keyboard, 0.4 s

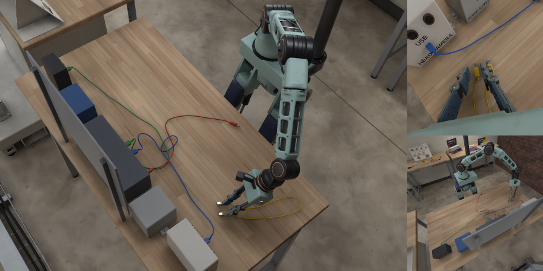R 126 1387 588, -53 85 -8, -14 0 99, 29. Base. Camera 1451, 2 85 53, 100 -3 0

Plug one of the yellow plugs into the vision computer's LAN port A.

> d3 f26 s2 e1
